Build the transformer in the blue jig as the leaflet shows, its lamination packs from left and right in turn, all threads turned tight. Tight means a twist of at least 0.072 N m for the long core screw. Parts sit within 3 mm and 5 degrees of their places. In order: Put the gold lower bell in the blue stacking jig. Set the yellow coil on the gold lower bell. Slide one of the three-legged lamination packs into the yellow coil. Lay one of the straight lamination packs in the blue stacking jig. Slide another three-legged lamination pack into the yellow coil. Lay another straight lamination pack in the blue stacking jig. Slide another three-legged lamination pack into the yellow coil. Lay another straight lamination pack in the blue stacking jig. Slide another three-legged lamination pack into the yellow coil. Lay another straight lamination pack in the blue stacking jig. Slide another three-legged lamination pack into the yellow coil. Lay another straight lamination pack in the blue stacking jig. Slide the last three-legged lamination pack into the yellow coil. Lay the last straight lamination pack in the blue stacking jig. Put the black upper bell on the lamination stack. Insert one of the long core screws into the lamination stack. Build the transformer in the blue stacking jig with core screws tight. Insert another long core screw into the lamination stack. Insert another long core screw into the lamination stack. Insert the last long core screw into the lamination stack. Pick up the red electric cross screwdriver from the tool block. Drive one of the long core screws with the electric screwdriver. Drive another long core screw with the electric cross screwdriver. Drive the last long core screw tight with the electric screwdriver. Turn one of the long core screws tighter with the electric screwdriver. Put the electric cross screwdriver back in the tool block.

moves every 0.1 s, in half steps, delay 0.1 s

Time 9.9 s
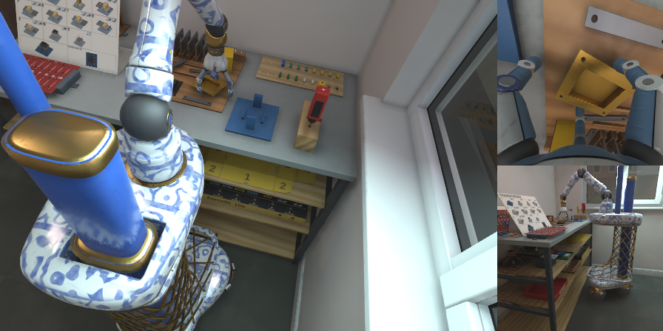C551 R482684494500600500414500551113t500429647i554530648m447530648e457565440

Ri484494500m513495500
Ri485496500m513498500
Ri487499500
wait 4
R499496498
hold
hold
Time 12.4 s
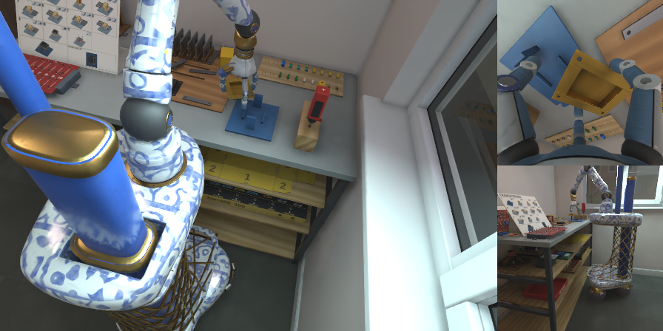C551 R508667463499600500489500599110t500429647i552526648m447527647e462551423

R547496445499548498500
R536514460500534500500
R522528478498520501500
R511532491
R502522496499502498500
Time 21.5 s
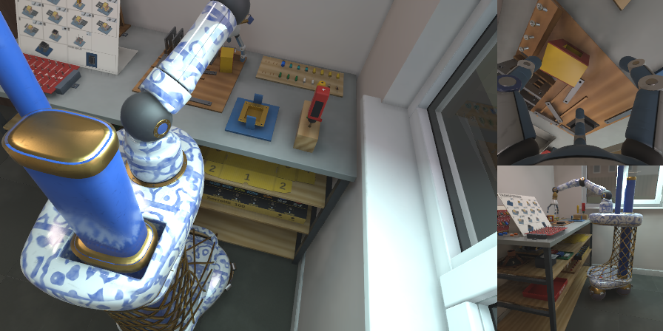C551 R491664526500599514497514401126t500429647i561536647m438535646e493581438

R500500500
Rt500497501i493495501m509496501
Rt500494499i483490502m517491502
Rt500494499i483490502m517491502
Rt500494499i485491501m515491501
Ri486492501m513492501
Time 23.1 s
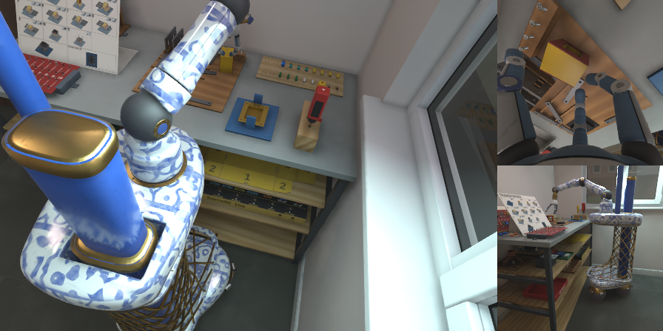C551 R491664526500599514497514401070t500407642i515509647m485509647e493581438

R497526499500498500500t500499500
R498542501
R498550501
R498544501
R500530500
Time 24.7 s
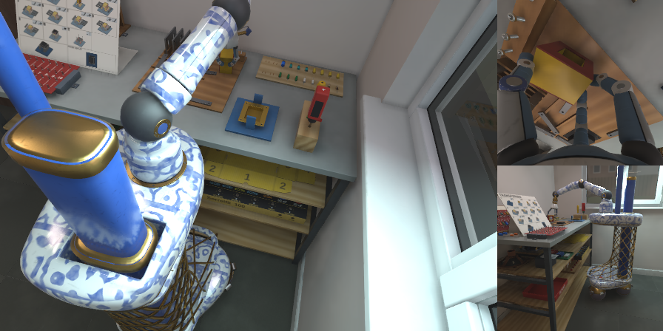C551 R490675526500599515498515401064t500421648i515513647m485513647e493586441

Rt500530505i499485497m500485497
Rt500530505i497483496m503483495
Rt500530504i494482494m505482493
R501506497
hold
R501502497
R501490497
R501474497
R501464494500506500500
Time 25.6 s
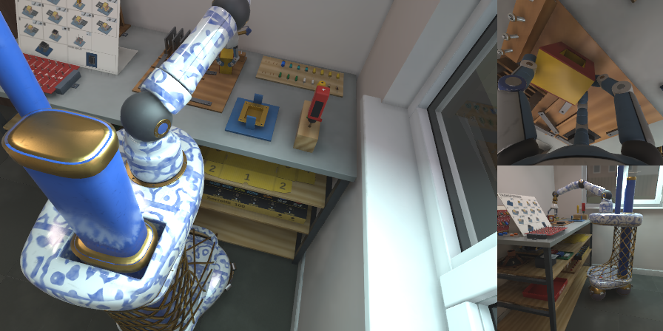C551 R490674526500599514498514401062t500425648i515515648m485515647e493585440

R503462491501514502500
R510470482499528503500
R515472476498540504500
R518476469496548505500
R516478466497550507500
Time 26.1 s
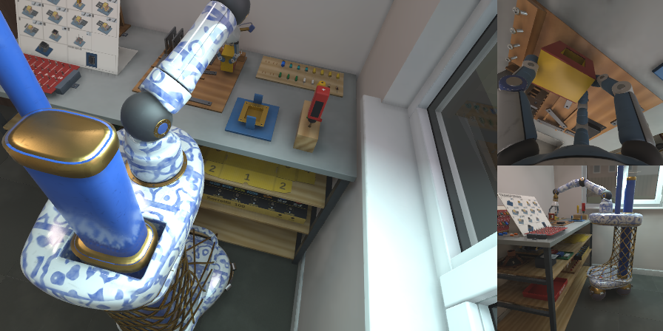C551 R493667522501599512476511404061t500426649i515515648m485514647e493579437

R516482466499552506500
R516482466496554505500
R518480466496554505500
R518480466496554505500
R517482465496554505500
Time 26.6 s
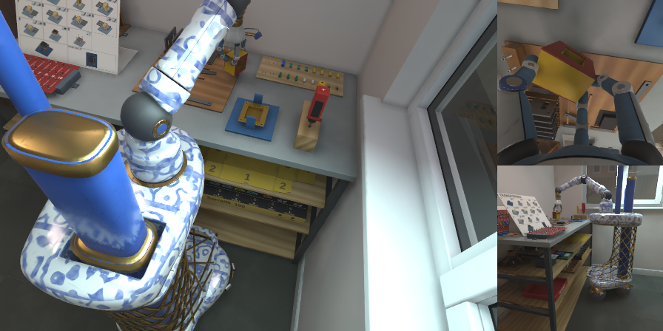C551 R497664513500600508433506426061t500426649i515515648m485514647e492572432

R518480466496554505500
R518482466495552503500
R518480466497552502500
R516482466496552501500
R517480465496554501500
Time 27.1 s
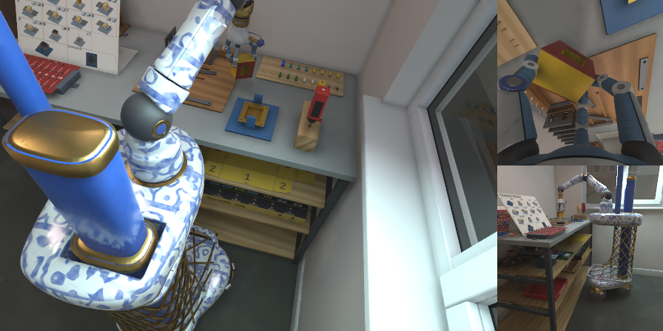C551 R502661504499600504406501466061t500426649i515515648m485514647e491566427

R516482466494554499500
R517480467494554499500
R517482467494552499500
R518480466494552499500
R518482466494554499500
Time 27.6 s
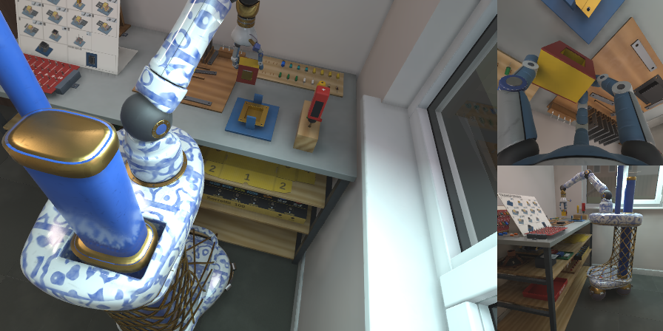C551 R506657496500600500401500510061t500426649i515515648m485514647e489562424

R517480467494554499500
R516482466494554499500
R517482465494552499500
R517482465493552497500
R518480466493552497500
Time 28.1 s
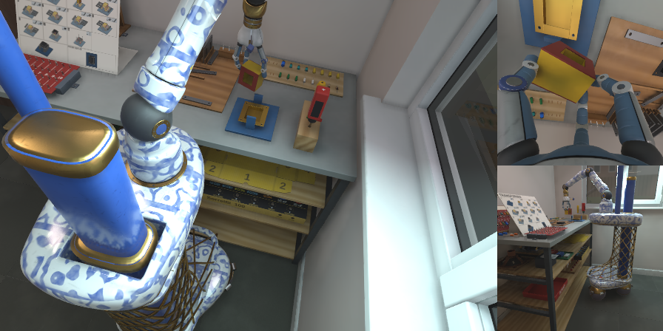C551 R511654486498600496420501560061t500426649i515515648m485514647e486557419

R518482466494554494500
R518482466494554494500
R516480466494554494500
R516480466492554496500
R517482465492552496500
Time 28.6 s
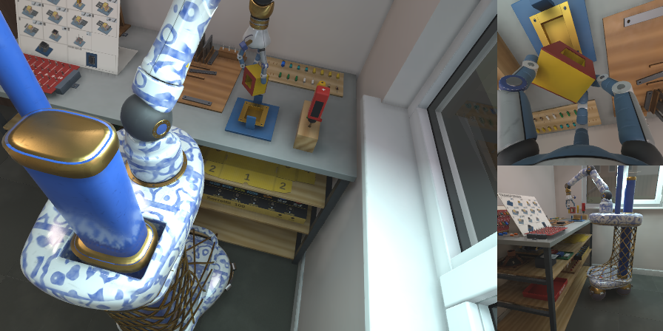C551 R515650477499600492458506590061t500426649i515515648m485515647e483553416

R518482466492552496500
R518482466492554496500
R517486467492552496500
R515506471494546494500
R512526475494538494500
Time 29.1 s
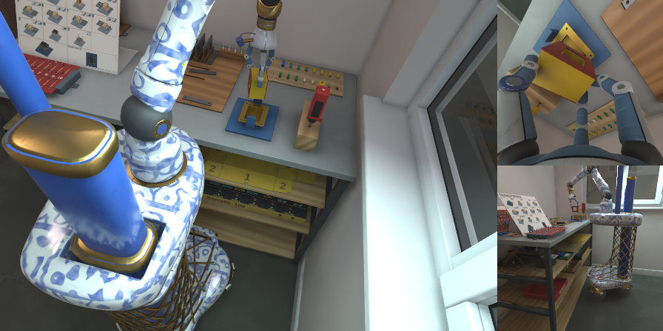C551 R520648469497599488504512599061t500426649i515515648m485514647e481551414

R508554483493526497500e519516514
R505572489494514499500
R502568496497506499500
R500550500
R499524498
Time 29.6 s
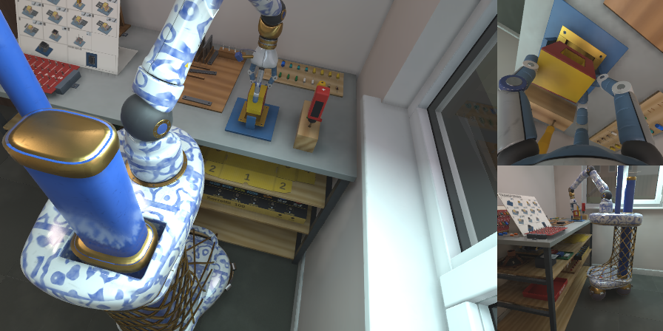C551 R522662465497599486522515597061t500426649i515515648m485515647e485555418

hold
hold
hold
hold
hold
R497498499506500498500
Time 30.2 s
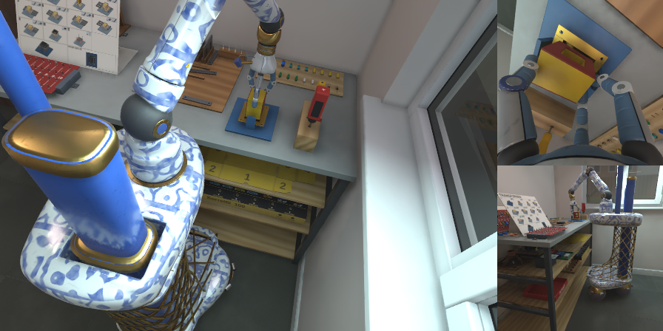C551 R522666465497599486521514597061t500426649i515515648m485515647e486557419

R497500499511500498500
R497498499509500499500
hold
hold
hold
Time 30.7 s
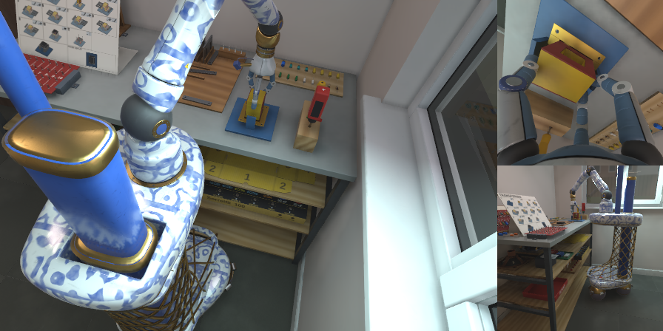C551 R521667466498600492522508597061t500426649i515515648m485515647e486555417

R499496498
R499498498
R501502497
R501502497
R499502498
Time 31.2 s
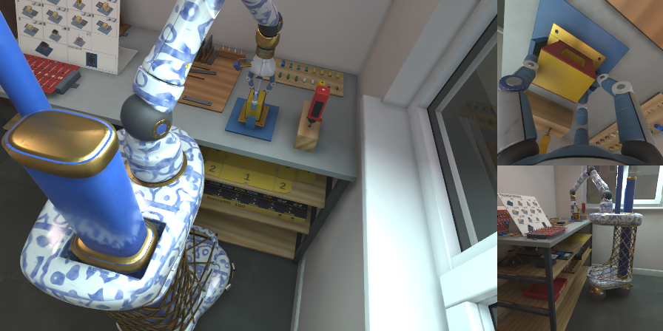C551 R521668465498600492522508597061t500426649i515515648m485515647e486555417

R499502498
R500506500
R500496500
R502494499
hold
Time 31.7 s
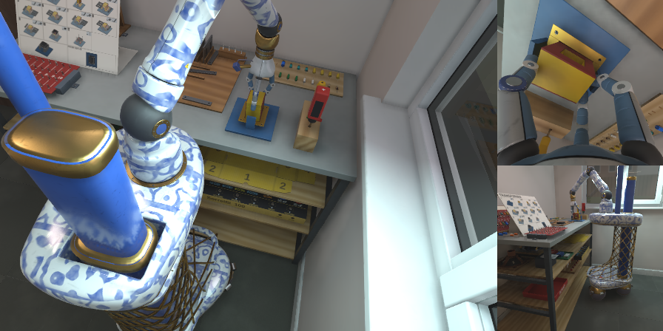C551 R521668465498600492522508597061t500426649i515515648m485515647e486556418

hold
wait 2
R500488500
R500484500
R500486500
hold
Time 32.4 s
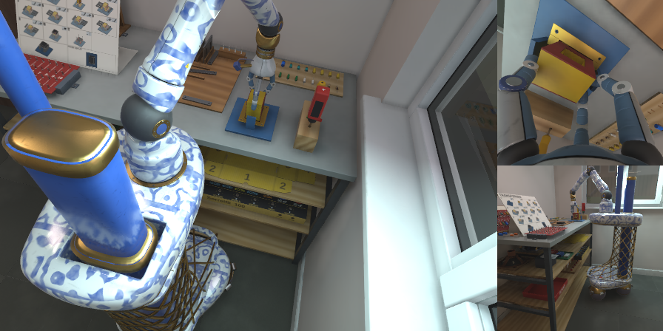C551 R521667465498600492522508597061t500426649i515515648m485515647e486555417

R500494500
R500494500497500499500
hold
hold
hold
R499498498498502501500
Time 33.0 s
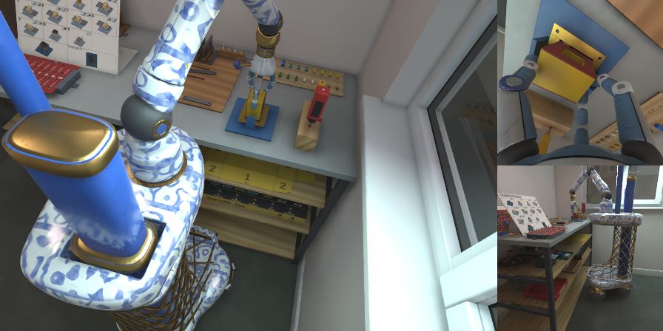C551 R521667465499600491522509597061t500426649i515515648m485515647e486555417

R499502498499502503500
R499502498
R500502500
R500502500
R500504500
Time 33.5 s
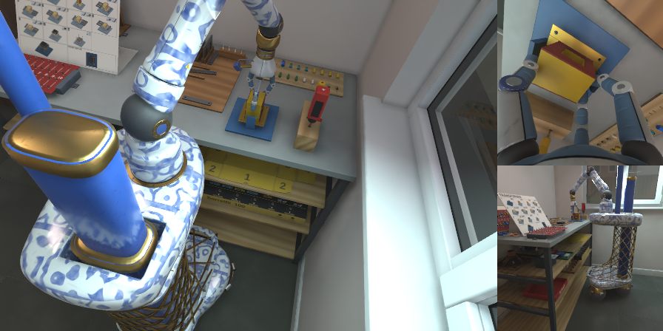C551 R521669466497600492522509597061t500426649i515515648m485515647e487556418

R499504498
R499506498
R499506498
R500504500
R500504500
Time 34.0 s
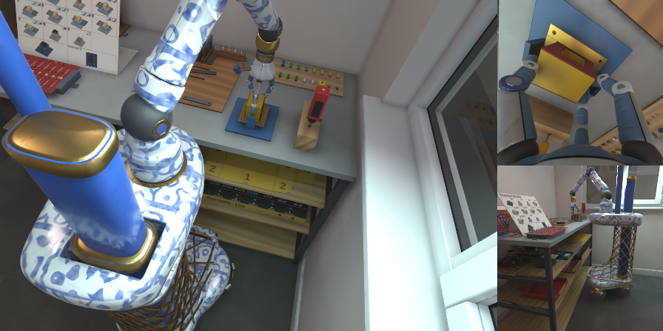C551 R521671465497600492522509597061t500426649i515515648m485515647e487557419

R500504500
hold
hold
Rt500508503i506503500m492504500
Rt500499501i509502499m491502499
Rt500500502i510499499m491500499
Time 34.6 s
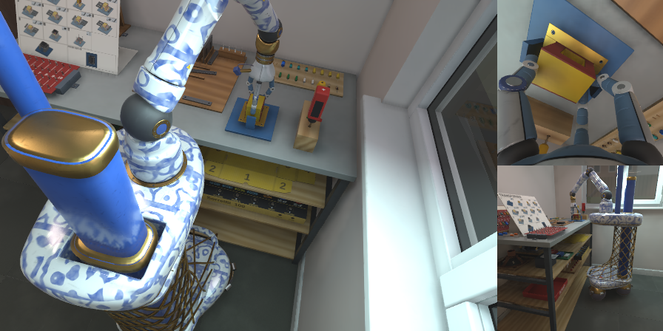C551 R521672465497600492522509597065t500426649i516517647m483517646e488557419

Rt500498500i511497498m489498498
Rt500493498i510497499m490498499
Rt500488495i506497501m493499501
Rt500485494i498498503m500499503
R499504498t500499500i489503502m508501502
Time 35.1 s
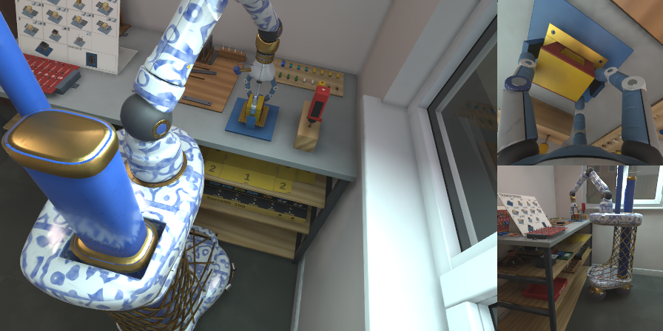C551 R521672465497600491522509597086t500415646i530515647m469516646e488558419

Ri486508501
R500502500i487504499m507501499
Ri498499499
Rt500500499i504495499m500499500
R500498500t500498498i507495499m498498500
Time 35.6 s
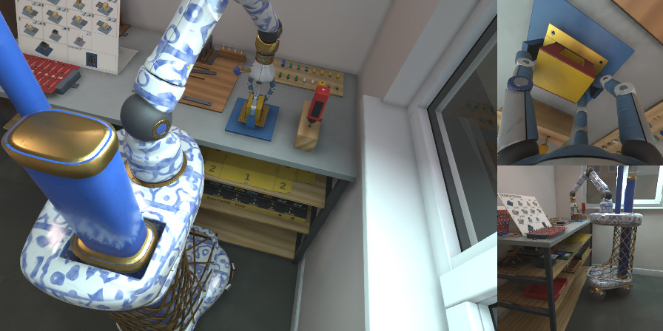C551 R521672465497600491522509597075t500416647i517519648m478517647e488558419

R500488500t500497498i506497499m498498500
R500476500t500497499m498498500
R500462500t500498499i503499500m498497500
R499454498
R500456500m499497499
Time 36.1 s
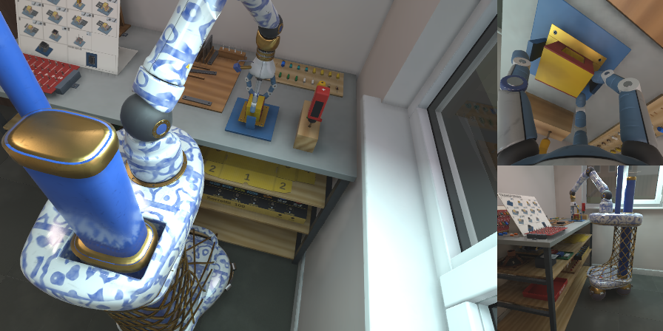C551 R521667466497600491522509597080t500413645i524515647m475515647e486555417

R500468500m500499500
R500484500t500499500m501501500
hold
hold
hold
